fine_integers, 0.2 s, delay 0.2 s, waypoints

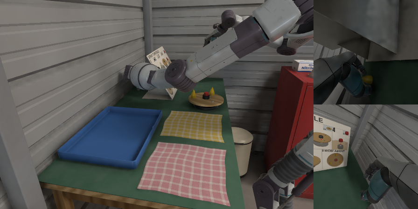R 688 -212 1043, 0 0 -100, 97 -23 0, 45, tips 21 26 153, 30 91 154, 6 91 154. L 967 195 846, 70 -23 -68, 7 96 -26, 24, tips 21 -27 153, 22 -89 155, 8 -54 92. Base. Camera -223 1027 1290, 72 -58 -38, -64 -77 -3
68752,-21217,104265,24651,19471,-20,4464,2097,2594,15263,2965,9094,15422,584,9102,15426,96656,19479,84646,-440,23380,-3380,2399,2129,-2732,15295,2248,-8918,15490,844,-5425,9248,0,0,0

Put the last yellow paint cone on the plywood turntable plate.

68687,-21315,104318,24615,19544,-72,4516,2099,2570,15265,2963,9145,15419,586,9108,15422,96690,19552,84537,-484,23374,-3319,820,2211,-3921,15195,2360,-7740,15296,844,-5323,8845,9,-24,-6
